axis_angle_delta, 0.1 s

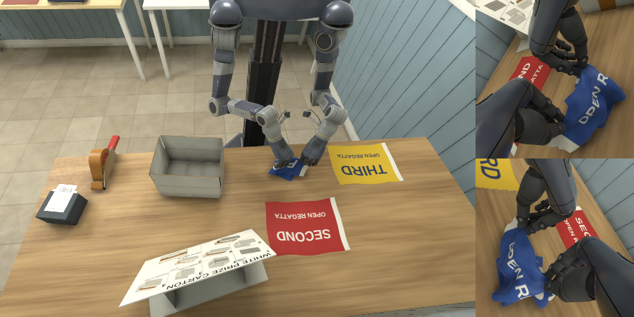R 446 23 892, 0 0 -100, 77 64 -1, 0, tips 15 39 126, 22 53 126, 4 52 127, -13 47 122, -28 49 109. L 443 126 890, -1 0 -100, -76 65 1, 0, tips 16 -38 125, 21 -52 126, 4 -48 126, -12 -46 121, -28 -49 109. Base. Camera 973 -227 1745, -54 6 -84, 5 100 3

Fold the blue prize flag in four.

right position: 0.0 1.3 -2.0; rotation: -0.27 -0.79 0.54 0.1; gripper: 0.0; thumb: 0.1 1.9 -0.7; index: -0.1 -1.0 -0.4; middle: 0.1 -0.6 -0.3; ring: 0.0 0.0 0.0; little: 0.0 0.1 0.0
left position: 0.0 1.3 -1.9; rotation: 0.72 -0.69 -0.10 0.1; gripper: 0.1; thumb: 0.1 -1.9 -0.7; index: -0.1 1.0 -0.3; middle: 0.0 0.4 -0.3; little: 0.0 0.0 0.0
base: 0.0 0.0 0.0
